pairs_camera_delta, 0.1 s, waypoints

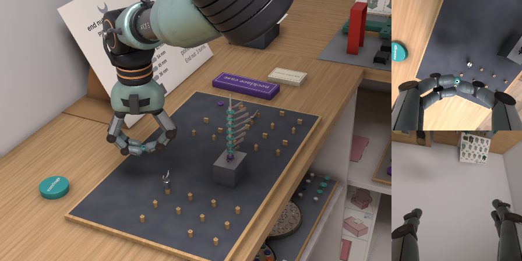R 870 -701 847, 14 -15 98, -99 -9 13, 126, tips 0 -75 146, 12 74 147, -12 74 147. L -93 39 1095, 4 85 53, 100 0 -7, 4, tips 0 12 129, 12 -11 130, -12 -7 130. Base. Camera 1537, -5 -85 -53

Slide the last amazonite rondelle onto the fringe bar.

R: position x=+0 y=+0 z=+0 rotation rx=+0.0 ry=-0.1 rz=+0.0 | L: position x=+40 y=-50 z=-1 rotation rx=-0.4 ry=-4.2 rz=-2.6 grip=-2 thumb thumb_x=+0 thumb_y=-1 thumb_z=-1 index index_x=+0 index_y=+2 index_z=-1 middle middle_x=+0 middle_y=+0 middle_z=+0
